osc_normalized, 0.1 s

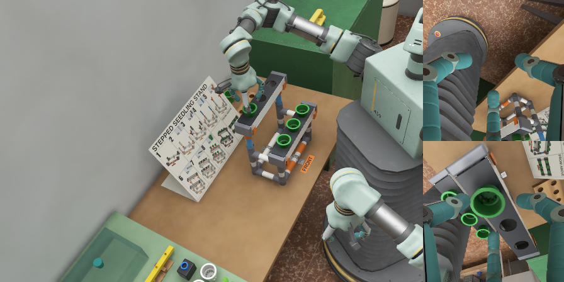R 454 -272 363, -4 -2 -100, -39 -92 4, 65, tips 0 -41 146, 35 20 147, -35 21 146. L 415 238 270, -1 -6 -100, 98 20 -2, 62, tips 0 39 146, 34 -19 146, -34 -20 146. Base. Camera 747 670 1329, -9 -65 -75, -91 36 -20

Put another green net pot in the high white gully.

[-0.024, -0.108, 0.005, -0.008, -0.012, 0.054, 0.08, 0.000, 0.000, 0.000, 0.000, 0.000, 0.000, 0.000, 0.000, 0.000, 0.000, 0.000, 0.000, 0.000, 0.000, 0.000, 0.14, 0.000, 0.000, 0.000, 0.000, 0.000, 0.000, 0.000, 0.000, 0.000, 0.000, 0.000, 0.000]
